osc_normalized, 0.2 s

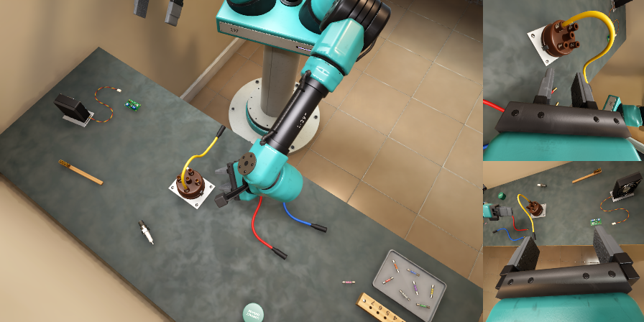R 466 -252 301, 81 -1 -59, -13 -98 -16, 94. L 766 46 118, -3 -75 -66, -71 -45 54, 32. Camera 1033 207 938, -37 -15 -92, -34 94 -2

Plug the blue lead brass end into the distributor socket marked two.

[0.000, 0.000, 0.000, 0.000, 0.000, 0.000, -1.00, -0.001, 0.005, -0.002, 0.015, 0.462, 0.406, 0.31]
